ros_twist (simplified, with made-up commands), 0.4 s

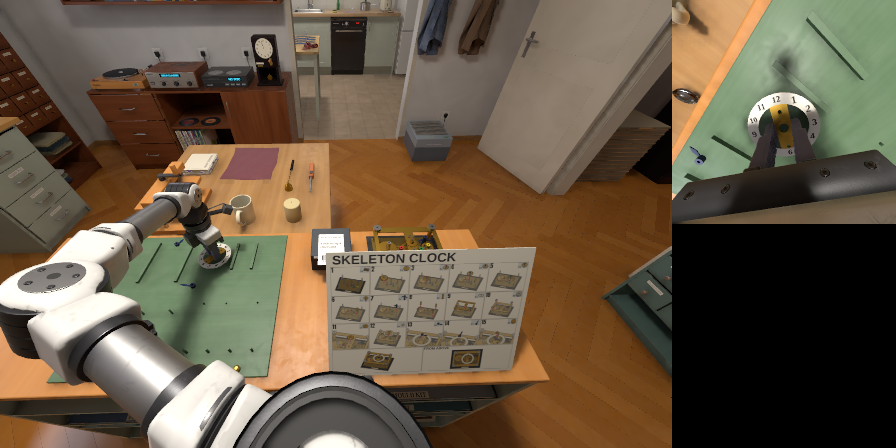R 748 357 42, -1 1 -100, -61 -79 0, 21. Base. Camera 252 -2 662, 70 -2 -71, -3 -100 0

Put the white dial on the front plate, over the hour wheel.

twist: {linear: {x: 0.003, y: -0.174, z: 0.126}, angular: {x: 0.01, y: 0.02, z: 0.25}}
gripper: {position: 0.000}
cmd_vel: {linear: {x: 0.000, y: 0.000}, angular: {z: 0.000}}
